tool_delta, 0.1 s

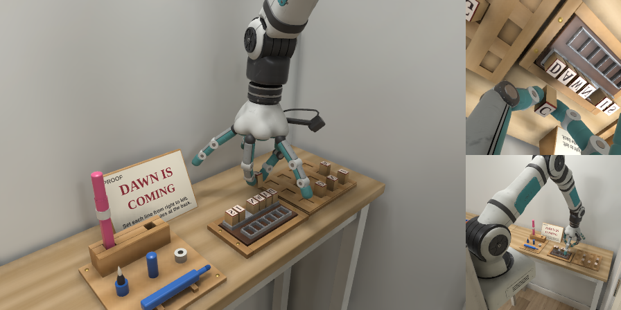R 48 355 616, -6 100 -6, -89 -8 -45, 80, tips 0 -13 146, 110 -36 130, 7 12 147, -69 95 130, -112 -36 129. Base. Camera 420, 0 45 89, 100 -1 0

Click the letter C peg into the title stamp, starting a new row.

R528493488498493499485t500504498i501500499m498493497r500500500l500500500 B500500500
